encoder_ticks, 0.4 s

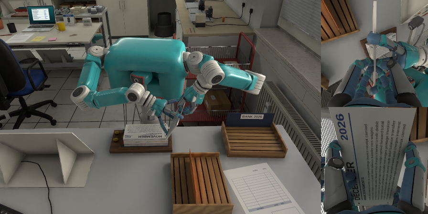R joints 80 10 -55 88 -110 46 46, 420 232 952, 8 88 -47, -73 -27 -63, 126, tips 0 -86 115, 82 0 118, 0 82 118, -87 0 114. L joints 66 73 -30 108 -62 93 6, 421 246 998, -4 -50 -87, 65 -67 35, 4, tips 0 9 123, 8 0 122, 0 -8 123, -9 0 123. Torso joints 321. Base. Camera 1230 325 1583, -80 -17 -57, -19 98 -2
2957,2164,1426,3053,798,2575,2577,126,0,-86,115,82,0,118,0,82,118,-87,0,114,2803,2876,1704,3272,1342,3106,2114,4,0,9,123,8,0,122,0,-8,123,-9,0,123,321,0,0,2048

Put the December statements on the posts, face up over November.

2958,2163,1426,3052,798,2576,2578,126,0,-73,122,67,-1,124,-1,69,123,-68,-1,123,2805,2878,1705,3270,1345,3109,2113,0,0,8,122,7,0,121,0,-6,122,-7,0,122,321,0,0,2048
